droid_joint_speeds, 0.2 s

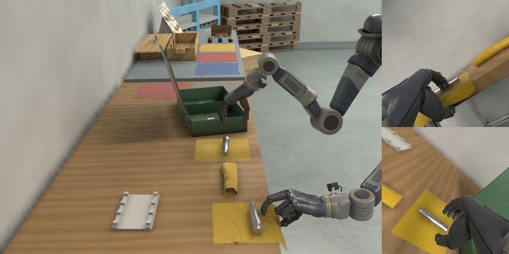R joints -23 42 16 92 -15 -94 1, 575 -117 952, -1 0 -100, 100 0 -1, 50, tips 15 14 124, 21 79 126, 4 79 125, -12 80 122, -28 81 109. L joints 88 -20 -38 98 80 -49 -97, 486 319 842, 76 2 -65, -65 -2 -76, 45, tips 15 -17 125, 24 -77 125, 7 -77 125, -10 -40 66, -21 -40 59. Torso joints 565. Base. Camera 621 1350 1542, 7 -92 -38, -100 -6 -4

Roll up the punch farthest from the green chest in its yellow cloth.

[0.00, 0.00, 0.00, 0.00, 0.00, 0.00, 0.00, 0.48, 0.000, 0.000, 0.000, 0.000, 0.000, 0.000, 0.000, 0.000, 0.000, 0.000, 0.000, 0.000, 0.000, 0.000, 0.000, -0.03, 0.03, -0.01, 0.12, -0.11, 0.01, 0.19, 0.53, 0.000, 0.000, 0.000, 0.000, 0.000, 0.000, 0.000, 0.000, 0.000, 0.000, 0.000, 0.000, 0.000, 0.000, 0.000, 0.000, 0.000, 0.000, 0.00]
